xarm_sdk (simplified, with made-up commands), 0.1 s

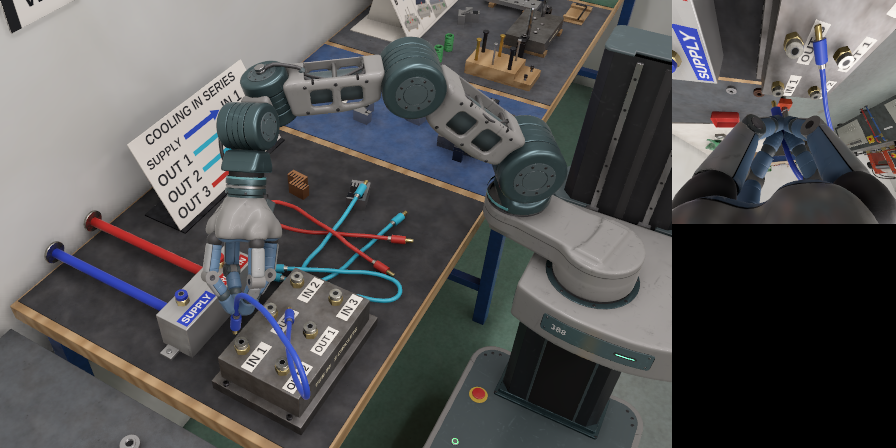R 475 -436 1021, 55 25 -80, 36 79 50, 5, tips 0 -10 160, 8 0 160, 0 14 157, -15 0 157. Base. Camera 1004 33 1833, -63 -36 -69, -50 87 0
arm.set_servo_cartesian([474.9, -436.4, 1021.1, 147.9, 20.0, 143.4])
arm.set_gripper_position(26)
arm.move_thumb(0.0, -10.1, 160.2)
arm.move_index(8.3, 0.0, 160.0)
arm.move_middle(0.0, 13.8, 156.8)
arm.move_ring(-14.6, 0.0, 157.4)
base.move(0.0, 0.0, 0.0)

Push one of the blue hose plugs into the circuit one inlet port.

arm.set_servo_cartesian([476.7, -434.1, 1016.9, 144.1, 15.3, 142.2])
arm.set_gripper_position(0)
arm.move_thumb(0.0, 2.1, 154.1)
arm.move_index(-5.2, 0.0, 152.8)
arm.move_middle(0.0, 7.6, 153.7)
arm.move_ring(-6.9, 0.0, 153.2)
base.move(0.1, 0.0, 0.0)
